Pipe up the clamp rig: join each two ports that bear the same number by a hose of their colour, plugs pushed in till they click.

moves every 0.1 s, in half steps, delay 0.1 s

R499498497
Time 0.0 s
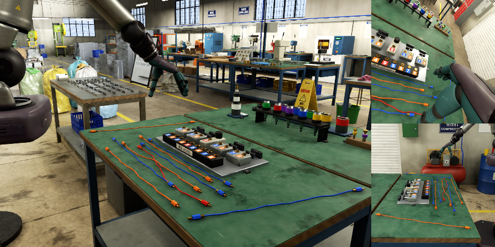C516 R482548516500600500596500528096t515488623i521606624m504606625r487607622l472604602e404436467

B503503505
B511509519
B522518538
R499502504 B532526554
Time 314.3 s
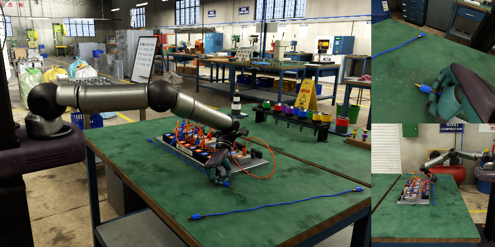C516 R532628497524591466418500442000t518535606i519556608m507544568r490541560l479540555e478544485

R497486500t500503499
R499478498t500502499
R499476498m500500501
R499474498r500500501l501499501
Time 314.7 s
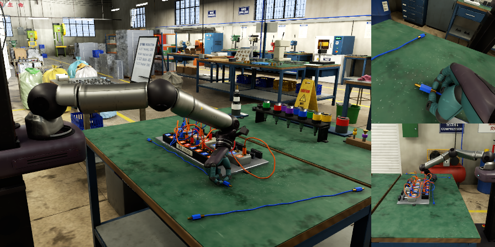C516 R532627497524591466418500442000t518535606i519556608m507544566r490542559l478541554e478542484

R499476498
R497480500
hold
R497494500
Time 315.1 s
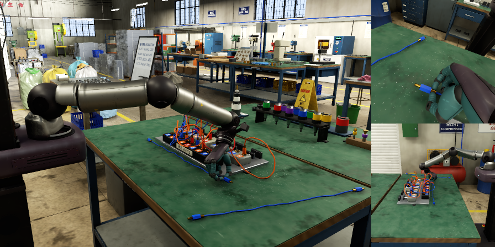C516 R532623497524591466418500442000t518535606i519555608m507544567r490541560l479540555e478540484

hold
hold
R476482496505508503500t501505497i501495497m500500501
R452462495511518507500t502510495i502492495m499500500r500500499l500500499e496472451
R423438491519528510500t502512493i502489493m500501498r500501498l500501498
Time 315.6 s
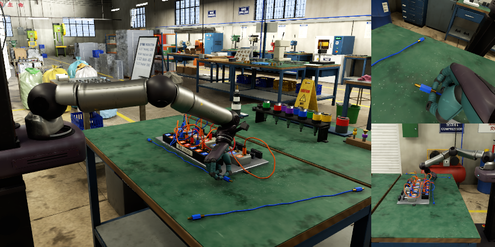C516 R531623497523591467418500443000t518535606i519555608m507544568r490541560l479540555e478540483

R403424489524536514500t501513493i502489494m500500497r500501497
R393414486527540514500t501515491i501487492m500500497l500501498
R389410487527542514500t503517490i501485490m500501497r500501498l500501498
R392410491529542513500t503520488i503483488m500501498r500501498
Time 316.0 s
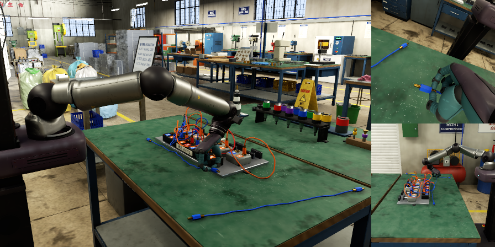C516 R516611496512596475409501459000t517537605i520554607m506544565r490542558l478541552e474528465

R398410495530542512500t503522486i504481486e453444392
R414414508533542509500t504523484i505479484
R434416520535542508500t504523484
R458418537535540508500
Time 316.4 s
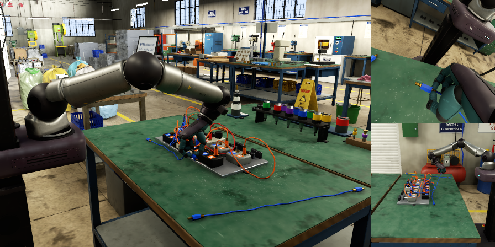C516 R501598496503599490402501480000t517537605i519554607m506545563r490543556l478542551e467519450

R475420549536540506500i505478483
R487420557537538504500
R493422560537540501500
R494424562537538498500t504524483
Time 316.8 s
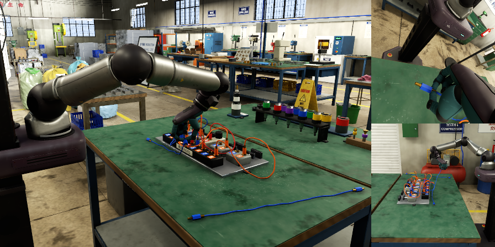C516 R497586504500600508400500501000t517538606i519554607m506545563r490543556l478542551e462516444

R495424563537538495500
R495424563536538494500
R497424562536538494500e469492458
R497424562536538491500
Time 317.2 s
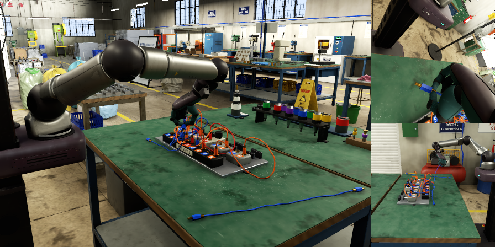C516 R497574515506596526402500522000t517538606i519554607m506545563r490543556l478542551e458513438

R498426561535538489500
R502432563535538486500
R509440565534538485500
R523456569533538483500
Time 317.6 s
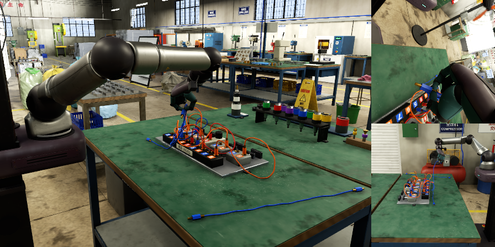C516 R498563525519589541409500541000t517538606i519554607m506545563r490543556l478542551e453511433

R537470571533538481500
R550486573532538479500
R561498574532538476500
R568506576529538476500
